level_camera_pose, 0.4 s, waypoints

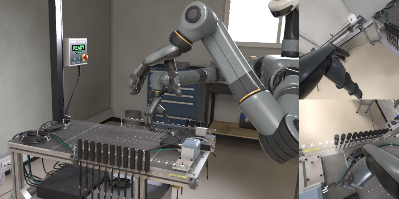R 65 430 1398, 47 88 1, -81 43 -39, 56, tips 16 10 124, 27 83 125, 6 83 124, -13 40 66. L 25 156 834, 0 100 0, 97 0 -23, 96, tips 17 13 122, 29 -106 123, 6 -107 125, -18 -107 121. Base. Camera 570, 1 21 98, 100 -3 0
R516607599547588501419543461056t500500500i500500500m500500500r500500500 L506539459500600500597500477096t500500500i500500500m500500500r500500500 B500500500

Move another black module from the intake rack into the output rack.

R506615577520598506442516420056 L507539459
